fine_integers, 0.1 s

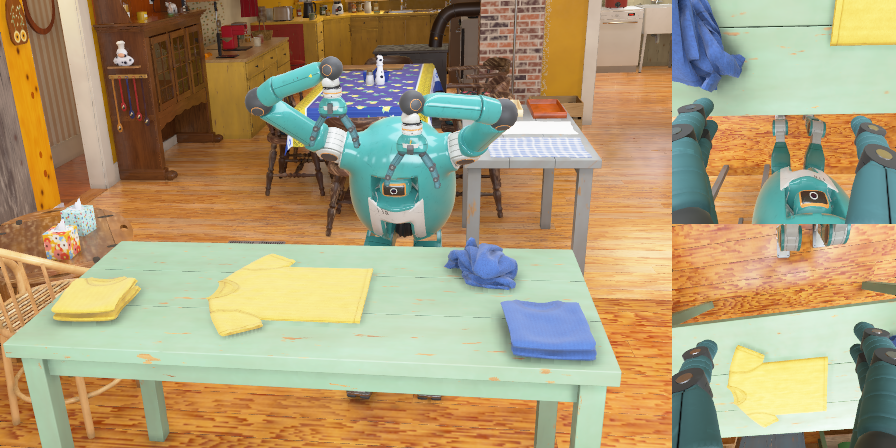R 333 -164 1109, 0 0 -100, 0 100 0, 126, tips 0 -75 146, 12 74 147, -12 74 147. L 496 106 1035, 0 0 -100, 0 -100 0, 126, tips 0 75 145, 12 -74 147, -12 -74 147. Base. Camera 2469 353 1661, -91 -22 -35, -22 97 -4
33283,-16387,110940,1,31405,-13,12610,0,-7487,14559,1152,7362,14675,-1152,7362,14674,49573,10556,103536,31402,9,14,12610,0,7514,14544,1151,-7404,14656,-1151,-7404,14655,0,0,0

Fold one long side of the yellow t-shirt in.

33335,-16479,110909,1,31412,8,12610,0,-7487,14560,1152,7360,14675,-1151,7360,14675,49621,10474,103525,31417,13,2,12610,0,7514,14544,1151,-7403,14656,-1151,-7404,14656,1927,-2498,64
